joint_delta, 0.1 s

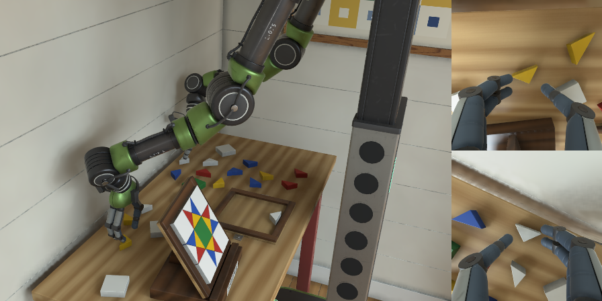R joints -5 14 56 38 -79 49, 528 -112 48, 22 5 -97, 49 -87 7, 45, tips 0 -32 146, 12 31 147, -12 31 147. L joints 32 17 51 30 -96 47, 456 391 53, -1 0 -100, -13 -99 0, 46, tips 0 32 146, 12 -31 147, -12 -31 146. Torso joints 841. Base. Camera -176 1320 846, 32 -84 -45, -93 -37 3

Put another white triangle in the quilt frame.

R502502497500500497501t500500500i500500500m500500500 L499500500501501501499t500500500i500500500m500500500 B500500500
